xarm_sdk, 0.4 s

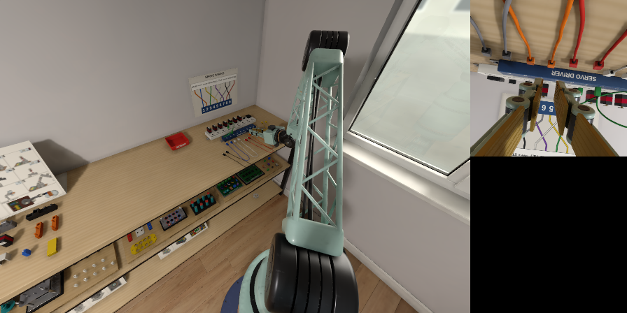R 789 -562 56, 94 3 -35, -3 100 0, 20. Base. Camera 46 160 752, 59 -44 -68, -60 -80 0
arm.set_servo_cartesian([789.2, -561.9, 55.8, -179.6, 69.8, -177.9])
arm.set_gripper_position(97)
base.move(0.0, 0.0, 0.0)

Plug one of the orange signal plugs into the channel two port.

arm.set_servo_cartesian([804.3, -561.9, 31.3, -179.6, 69.8, -177.4])
base.move(0.0, -0.1, 0.0)
